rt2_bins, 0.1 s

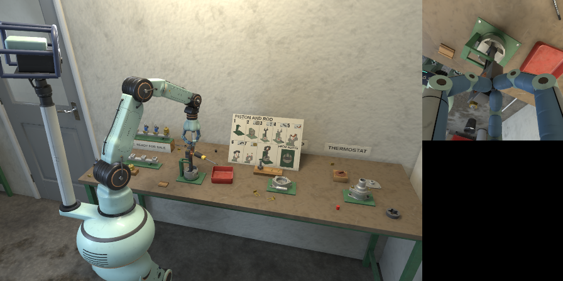R 421 -205 204, -15 2 -99, -2 -100 -2, 9, tips 0 -10 132, 11 3 133, -11 12 133. Base. Camera -882 -702 996, 84 25 -49, 27 -96 -3

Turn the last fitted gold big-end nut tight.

0 128 128 129 128 129 128 235 128 125 129 132 130 129 124 131 130 128 128 128
